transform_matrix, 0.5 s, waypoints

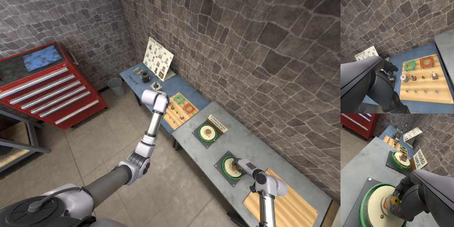R 423 -364 74, -2 -1 -100, 73 68 -2, 18, tips 14 31 124, 22 64 125, 5 63 124, -12 41 58, -27 38 53. L 605 223 242, 0 0 -100, -100 0 0, 96, tips 15 12 123, 26 -105 124, 5 -106 125, -16 -106 122, -40 -102 103. Base. Camera 221 23 897, 45 17 -88, 36 -93 0
right matrix: -0.681 0.732 -0.015 0.423 0.732 0.681 -0.008 -0.364 0.005 -0.016 -1.000 0.074; gripper: 0.018; thumb: 0.014 0.031 0.124; index: 0.022 0.064 0.125; middle: 0.005 0.063 0.124; ring: -0.012 0.041 0.058; little: -0.027 0.038 0.053
left matrix: 0.000 -1.000 -0.001 0.605 -1.000 0.000 -0.002 0.223 0.002 0.001 -1.000 0.242; gripper: 0.096; thumb: 0.015 0.012 0.123; index: 0.026 -0.105 0.124; middle: 0.005 -0.106 0.125; ring: -0.016 -0.106 0.122; little: -0.040 -0.102 0.103
base: 0.000 0.000 0.000

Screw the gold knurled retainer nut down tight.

right matrix: 0.329 0.944 -0.010 0.424 0.944 -0.329 0.000 -0.362 -0.003 -0.009 -1.000 0.073; gripper: 0.003; thumb: 0.018 0.057 0.114; index: 0.021 0.051 0.120; middle: 0.005 0.051 0.119; ring: -0.012 0.042 0.057; little: -0.027 0.039 0.051
left matrix: 0.000 -1.000 0.000 0.605 -1.000 0.000 0.000 0.223 0.000 0.000 -1.000 0.243
